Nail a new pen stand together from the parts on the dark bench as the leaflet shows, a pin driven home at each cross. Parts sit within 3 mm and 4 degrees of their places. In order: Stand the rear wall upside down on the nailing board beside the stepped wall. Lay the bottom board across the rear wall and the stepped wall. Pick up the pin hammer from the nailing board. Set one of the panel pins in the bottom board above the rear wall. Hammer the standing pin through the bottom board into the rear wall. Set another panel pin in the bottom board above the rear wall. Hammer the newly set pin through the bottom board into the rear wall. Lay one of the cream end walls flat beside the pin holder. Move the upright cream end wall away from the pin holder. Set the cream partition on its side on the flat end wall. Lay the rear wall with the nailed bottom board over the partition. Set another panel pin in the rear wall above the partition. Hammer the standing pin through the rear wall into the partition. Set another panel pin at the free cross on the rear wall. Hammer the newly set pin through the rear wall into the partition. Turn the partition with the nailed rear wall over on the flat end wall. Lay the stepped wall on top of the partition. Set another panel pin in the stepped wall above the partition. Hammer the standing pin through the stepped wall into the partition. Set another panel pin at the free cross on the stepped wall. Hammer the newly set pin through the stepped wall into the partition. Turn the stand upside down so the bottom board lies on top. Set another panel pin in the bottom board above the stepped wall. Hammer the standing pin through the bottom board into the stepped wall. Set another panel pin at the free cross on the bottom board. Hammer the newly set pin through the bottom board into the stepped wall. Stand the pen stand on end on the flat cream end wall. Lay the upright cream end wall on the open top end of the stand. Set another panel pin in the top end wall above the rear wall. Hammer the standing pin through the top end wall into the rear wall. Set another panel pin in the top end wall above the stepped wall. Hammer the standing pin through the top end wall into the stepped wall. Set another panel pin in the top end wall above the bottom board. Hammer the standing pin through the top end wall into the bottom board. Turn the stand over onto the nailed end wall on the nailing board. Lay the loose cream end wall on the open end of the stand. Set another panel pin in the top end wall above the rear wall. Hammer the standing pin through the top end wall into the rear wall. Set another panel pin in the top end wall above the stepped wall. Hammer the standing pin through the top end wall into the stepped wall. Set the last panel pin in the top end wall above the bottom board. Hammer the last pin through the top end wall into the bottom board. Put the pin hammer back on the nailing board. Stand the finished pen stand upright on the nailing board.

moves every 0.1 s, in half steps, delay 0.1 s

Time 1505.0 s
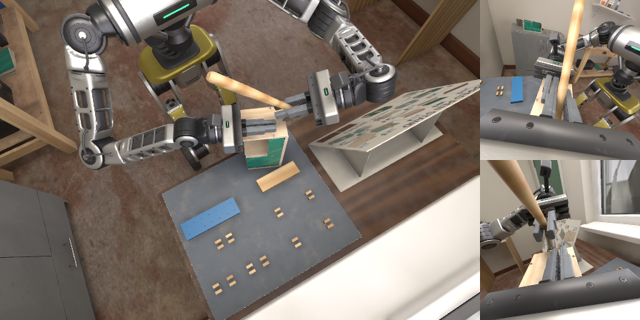C570 R514638321600503508508499400004e391659314 L513629326406534493492498600013e551631398

L485492497
hold
hold
L485492497
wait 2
L483490495
R509548496
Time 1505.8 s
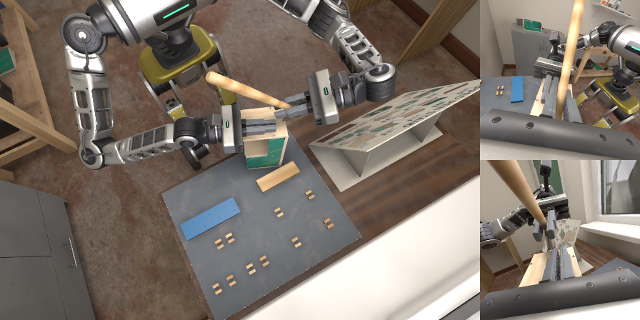C570 R514638321600503508508499400004e391659314 L512629326406534493492498600013e552631398

L481488496
hold
hold
hold
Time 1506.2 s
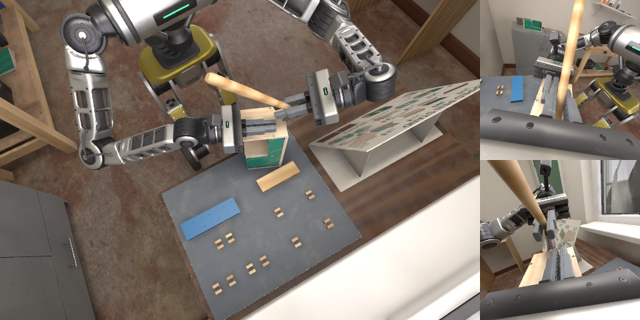C570 R514638321600503508508499400004e391659314 L512629326407535493492498600013e552630397

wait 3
L483486495
hold
hold
R512548498
hold
hold
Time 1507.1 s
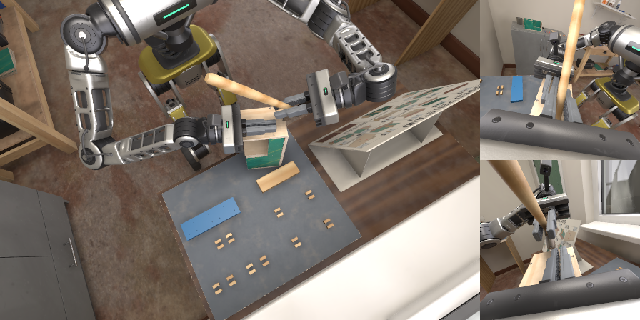C570 R514638321600504508508499400004e391659314 L512628326407535493492497600013e551630397

L483486495
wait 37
L485486495
hold
hold
R512548498
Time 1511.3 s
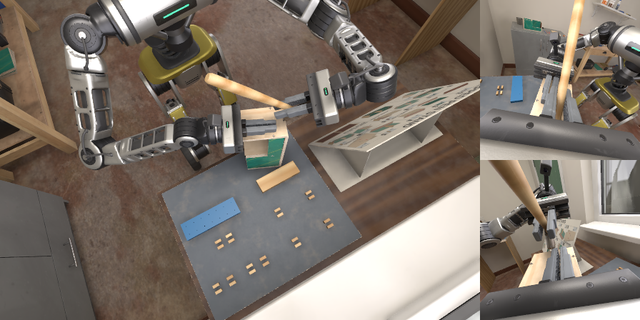C570 R514638321600504508508499400004e391659314 L512628326407535494492497600013e551630397

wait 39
R514548497
hold
hold
L485486495
hold
hold
hold
hold
R514548499
hold
hold
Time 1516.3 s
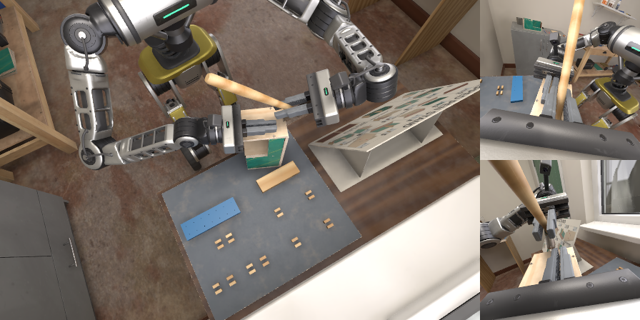C570 R514638321600504508508499400004e391659314 L512628326407535494492497600013e551630397

hold
L485486495
hold
hold
hold
hold
hold
hold
hold
hold
hold
hold
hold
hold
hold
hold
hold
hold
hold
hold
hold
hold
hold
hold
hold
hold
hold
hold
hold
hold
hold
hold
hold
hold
L485486495
hold
hold
hold
hold
hold
hold
L487486495
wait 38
R514548499
hold
hold
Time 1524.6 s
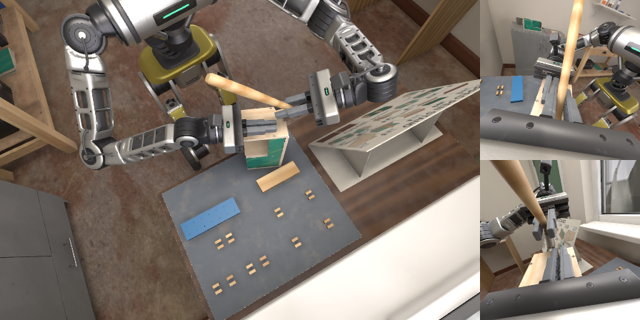C570 R514638321600504508508499400004e391659314 L513628326406535494492497600013e551630397

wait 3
L484486493
hold
hold
R514548499
Re509504502
hold
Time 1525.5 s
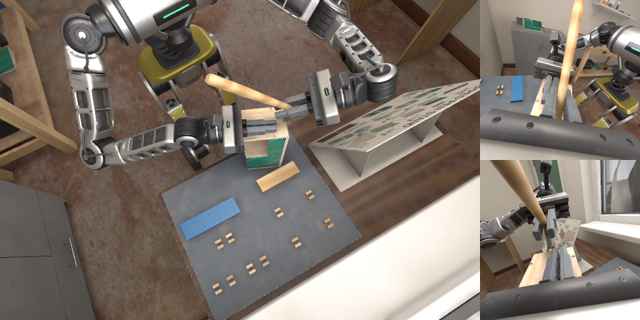C570 R514638321600504508508499400004e391659314 L513628326407535494492497600013e551630397

hold
hold
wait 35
L487488495
hold
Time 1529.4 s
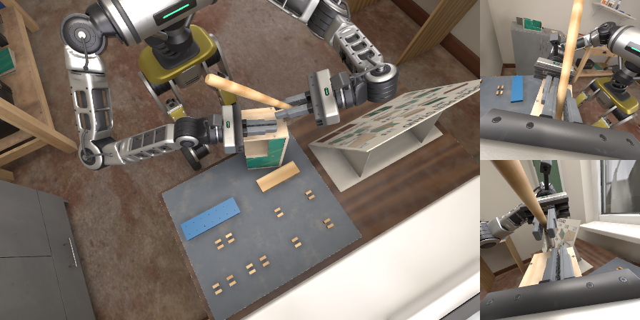C570 R514638321600504508508499400004e391658313 L513628326407535494492497600013e551630397

hold
R514548499
hold
hold
hold
hold
hold
hold
hold
hold
hold
hold
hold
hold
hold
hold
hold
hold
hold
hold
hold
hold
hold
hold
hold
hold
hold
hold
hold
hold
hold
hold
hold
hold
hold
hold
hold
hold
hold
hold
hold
R514548499
L486488493
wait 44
R516548499
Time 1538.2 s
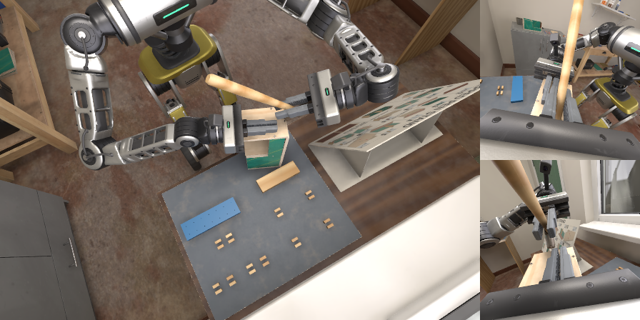C570 R514638321600504507507499400004e391658313 L513628326406535494492497600013e551630396

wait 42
L486488493
hold
hold
hold
hold
hold
hold
hold
hold
hold
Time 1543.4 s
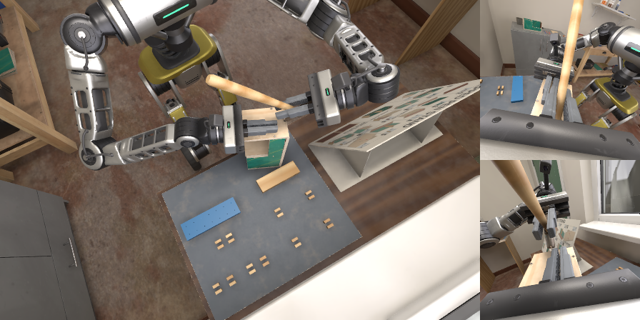C570 R514638321600504507507499400004e391658313 L513628325406535494492497600013e551629396

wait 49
L486488493
hold
hold
hold
hold
hold
hold
hold
hold
hold
hold
hold
hold
hold
hold
L484488493
hold
hold
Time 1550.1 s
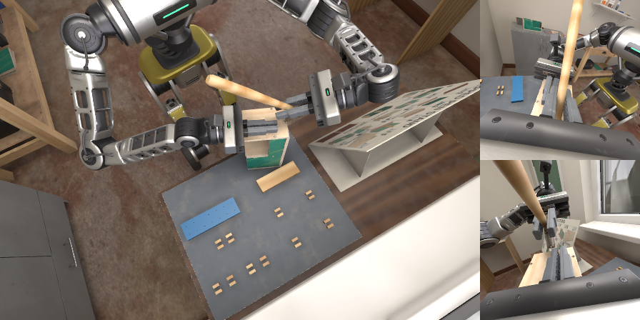C570 R514638321600504507507499400004e391658313 L513628325407535494492497600013e551629396

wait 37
L486488493
hold
hold
hold
hold
R513548502
hold
L486486493
hold
hold
hold
hold
hold
hold
hold
hold
hold
hold
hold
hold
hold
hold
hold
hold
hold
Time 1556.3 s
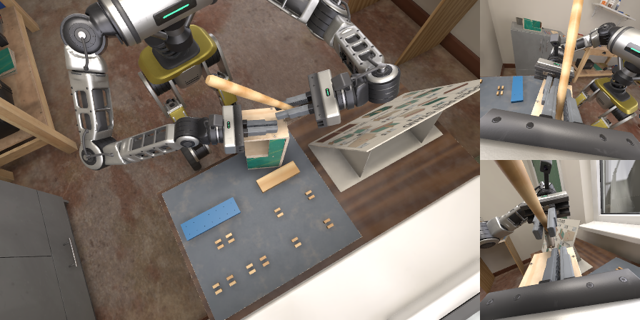C570 R514638321600504507507499400004e391658313 L513627325406535494492497600013e551629396

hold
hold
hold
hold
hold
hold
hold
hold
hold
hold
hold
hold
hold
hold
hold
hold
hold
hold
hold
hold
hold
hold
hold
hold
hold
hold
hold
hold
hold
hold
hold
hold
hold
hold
L486488493
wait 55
L484488493
hold
hold
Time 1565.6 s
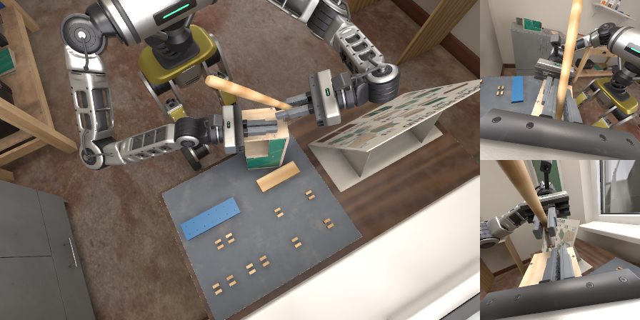C570 R514638321600504507507499400004e391658314 L513627325407535494492497600013e551629396

hold
hold
hold
L486488493
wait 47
L486488493
hold
hold
L484486493
hold
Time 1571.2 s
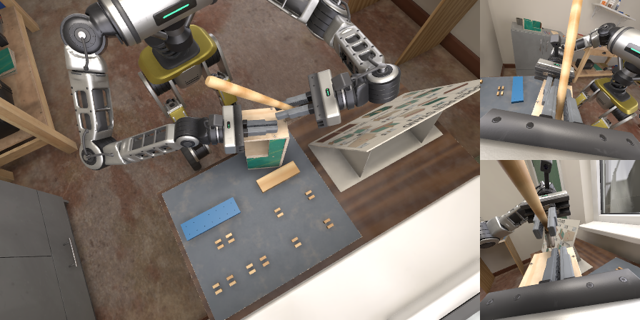C570 R514638321600504507507499400004e391658313 L513627325406535494492497600013e551629396

L486486493
hold
hold
hold
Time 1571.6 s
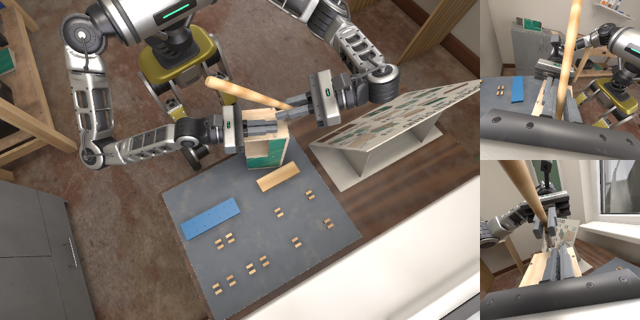C570 R514638321600504507507499400004e391658313 L513627325406535494492497600013e551629396

hold
hold
hold
hold
hold
hold
hold
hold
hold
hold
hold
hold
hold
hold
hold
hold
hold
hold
L486486493
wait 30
L484486493
hold
hold
hold
hold
hold
hold
hold
hold
hold
hold
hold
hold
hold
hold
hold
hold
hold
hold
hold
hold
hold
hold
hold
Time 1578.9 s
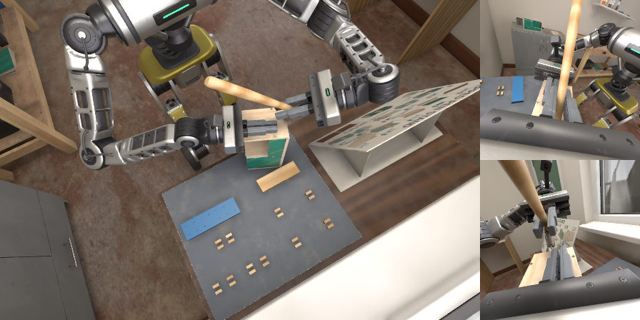C570 R514638321600504507507499400004e391658314 L513627325406535494492497600013e551629395

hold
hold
L488488492
hold
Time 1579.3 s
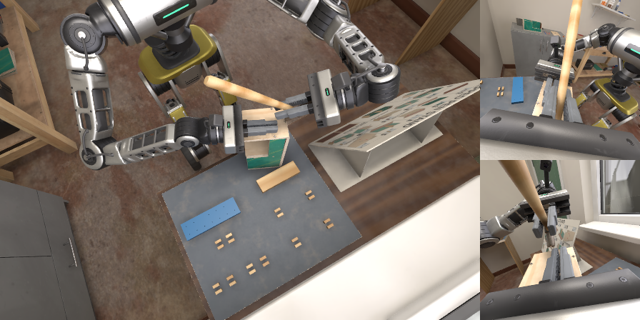C570 R515638321600504507507499400004e392658314 L513627325406535494493497600013e551629395

hold
hold
hold
hold
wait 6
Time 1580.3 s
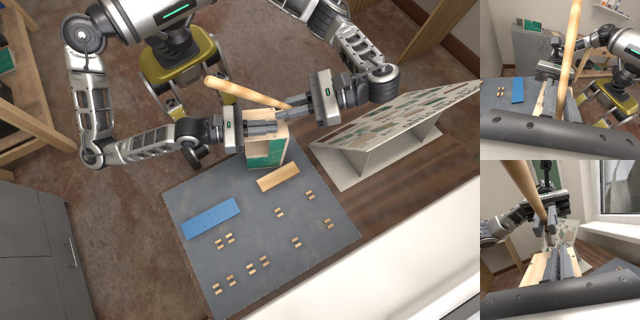C570 R515638321600504507507499400004e392658313 L512625324406534494493498600013e551629395

hold
hold
hold
hold
hold
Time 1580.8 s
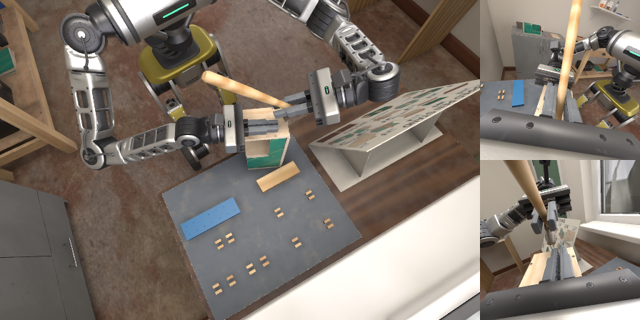C570 R515638321600505507507499400004e392658313 L512625324406533494493499600013e550628395

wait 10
R510548498
hold
hold
R508548498 L502506498
R505548497 L510506498
R504548497 L516506497
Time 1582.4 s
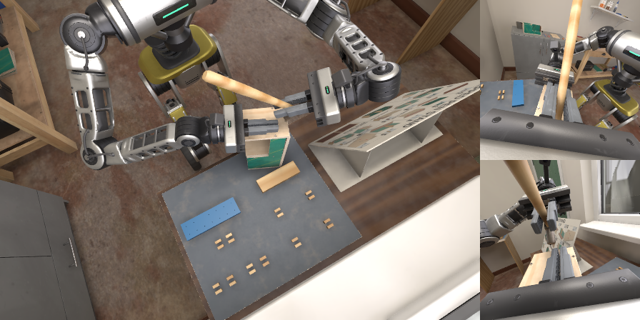C570 R515638321600505507507499400004e392658313 L512625324406533494493499600013e550628395

R502548498 L518506498
L520502498
R502548498 L518500498
L512500498
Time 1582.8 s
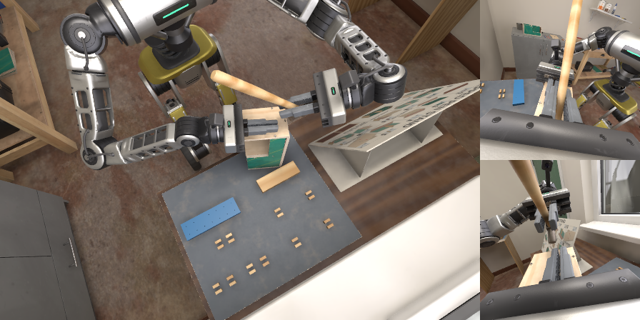C570 R515638321600504507507499400004e392659314 L515625325405532494493499600013e550628395

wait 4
L504502497
hold
L505502497
hold
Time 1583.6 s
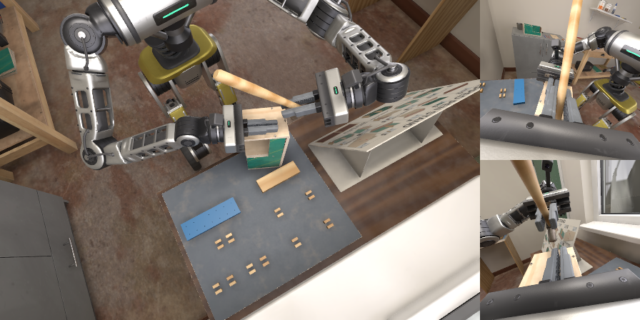C570 R515638321600504507507499400004e392659314 L516625325405532494493499600013e550628395

hold
L502502498
L504502497
R504540497 L514496499
R504530497 L524488499
R502522498 L522474498
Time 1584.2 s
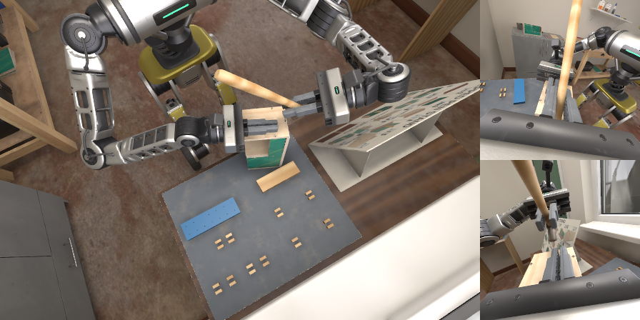C570 R515638321600504507507499400004e392659314 L517625325405532494493499600013e551627395

R500512498 L512462498
R497502496 L506460499
R495492497 L504466499
R489482498 L502482500
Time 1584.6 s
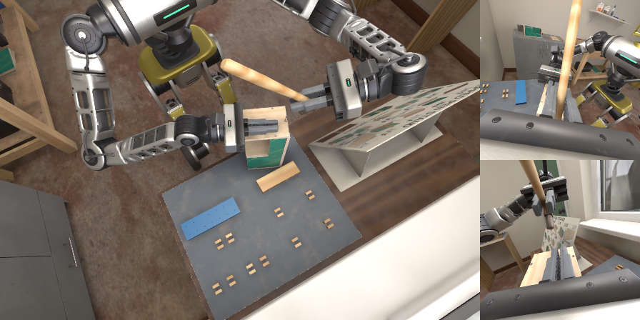C570 R515638321599508507507500400004e393658313 L520618325405532494493498600013e550623393

R486476501 L500492500
R490484500
hold
L500502500
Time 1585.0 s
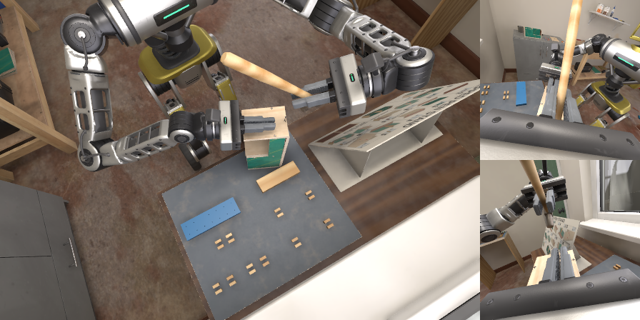C570 R513634321599510507507500400004e392656312 L521615325405532494493498600013e550621392

hold
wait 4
L498498502
hold
L498498502
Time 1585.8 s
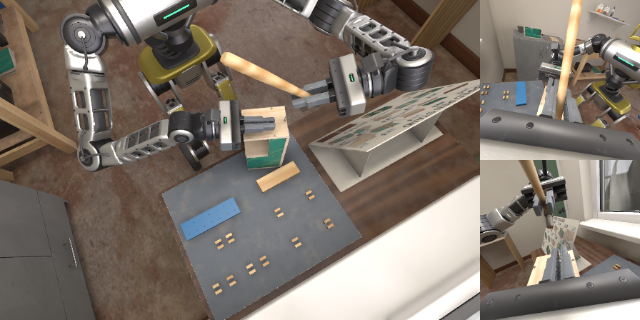C570 R513634321599510507507500400004e392656312 L520615325405532494493498600013e550621393

hold
hold
R480496500 L495502497508494490500
R454490497 L488504492518486478500
R429484494e425470493 L481502487524478467500e513466514
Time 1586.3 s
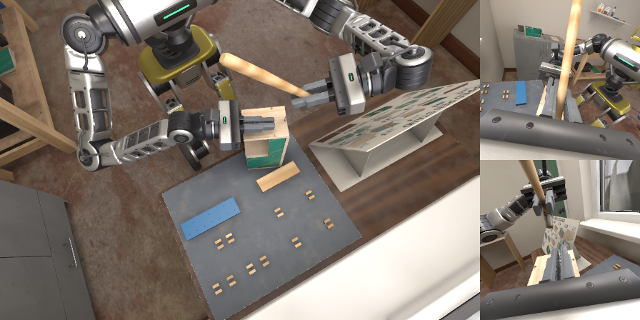C570 R511634321599510507507500400004e390656312 L520615325406534493491496600013e551621393

R413480493e403454495 L478502484527472462500
R403476493e391438504 L480502482527466460500
R404476491500498502525 L480502482523464461500
R418478480499496506500 L480500484515464464500
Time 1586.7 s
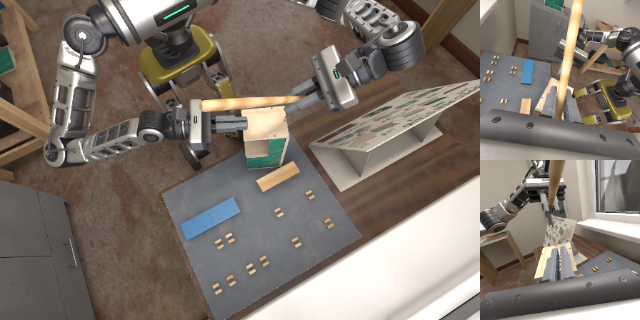C570 R494630319599510507507500400004e371647311 L516616321421559485469483593013e553613395

R436478466498494511500e433434512 L482500483510466469500
R448476455498490513500e462468514 L484498483509466472500
R456474444498486519500e490486502 L480498480506460470500
R463472438496484521500e510492490 L472496475502454471500
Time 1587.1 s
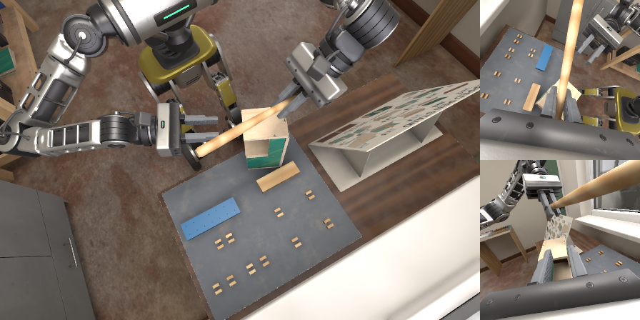C570 R479625313598517511511500401029e355633314 L512616318443578474442485580013e553605396

R473474448498486519500e519494484 L465500466500448482500
R483484465498490513500e520492486 L459504459501444494500
R493494483499494506500 L452510453504444507500
L447512450504444518500
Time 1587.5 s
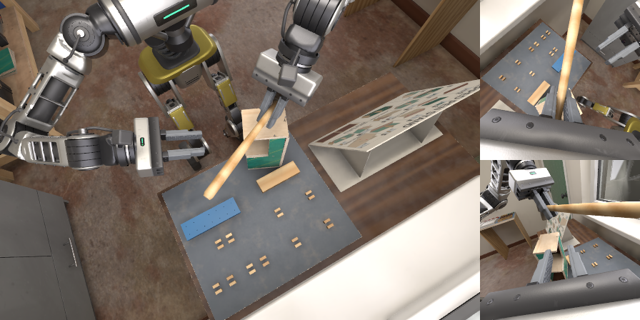C570 R473620302593530520521500402029e358632311 L505617311468585459415494552013e550598394

L447516448504444522500
R500500500 L447516450504444522500
L449516449504444522500
L452514453504446520500
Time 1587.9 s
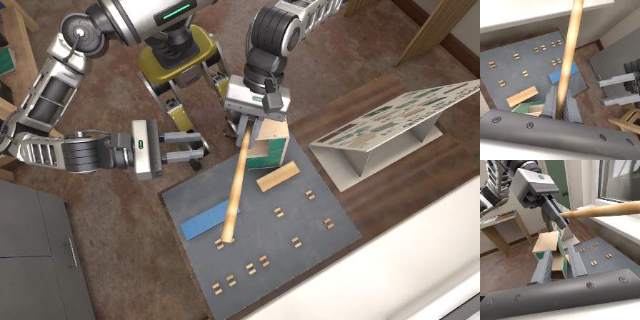C570 R472620301593531521522500402029e359632311 L493620299476583450403480514013e543596385

L462510463503458516500
L474508475500470512500
L489504488
L497500496500496502500
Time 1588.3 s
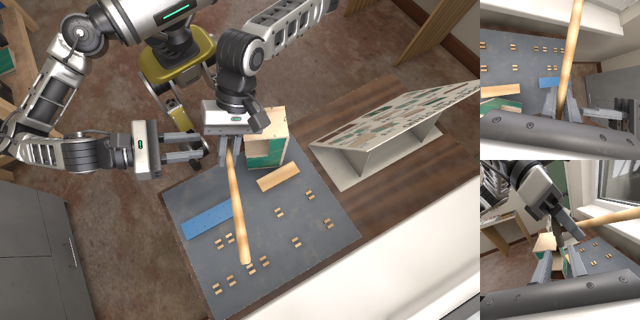C570 R472620301593530521522500402029e358632311 L485623291483582445407469483013e536594378

hold
hold
hold
R516506501498500500500
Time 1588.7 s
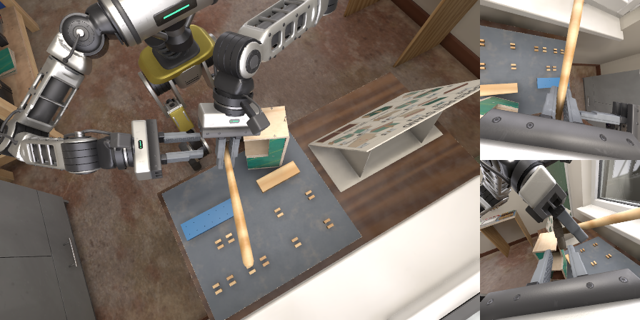C570 R472620301593530521522500402029e358632311 L485623290483582445407468481013e535594378

R531512502
R540516504
R542516506
R538514507
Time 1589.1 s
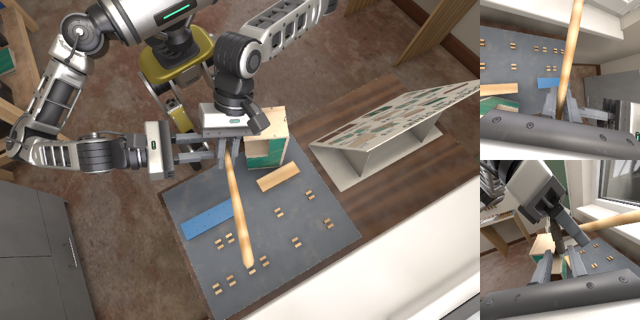C570 R479623302593531520522499402029e363634309 L485623291483582445407468481013e535594378

R529510504
R515504503
R504500501
hold
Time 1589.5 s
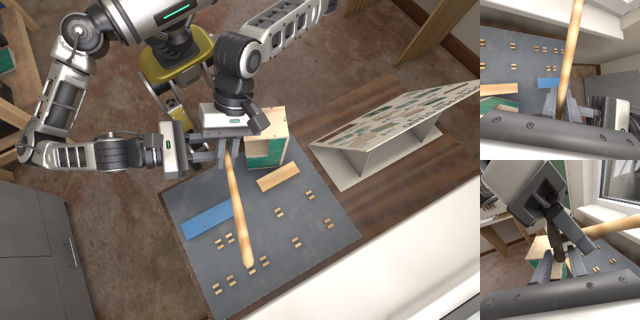C570 R484624303593531520522499402029e369636307 L485623291483582445407468481013e535594378

R500500500498502500471
hold
R500500500500500500500
hold
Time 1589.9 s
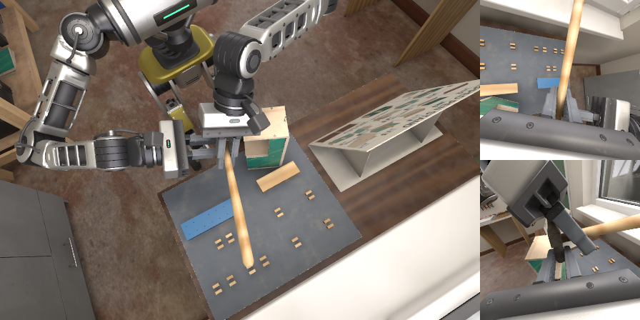C570 R484624303593531519521499402017e368636307 L485623291483582445407468481013e535594378

hold
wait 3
L500500502500500500510
hold
hold
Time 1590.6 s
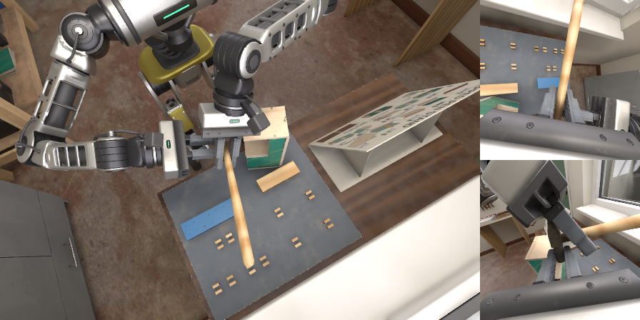C570 R484624303593531520521499402017e369636307 L485623291483582445407468481023e535594378

L500500500
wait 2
L501496504
L502486510
L504484511
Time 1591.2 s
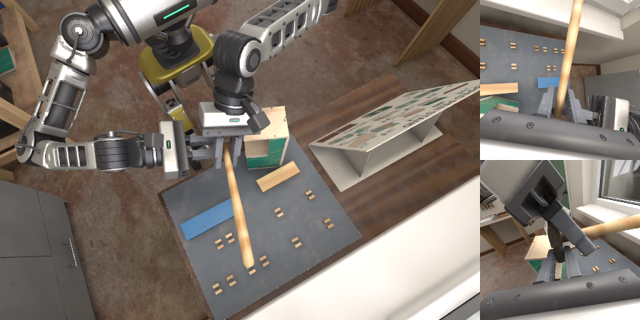C570 R484624303593531520521499402017e369636307 L485622291483582445407468481023e535594378

L502490508
hold
hold
hold
L498504502511504502500
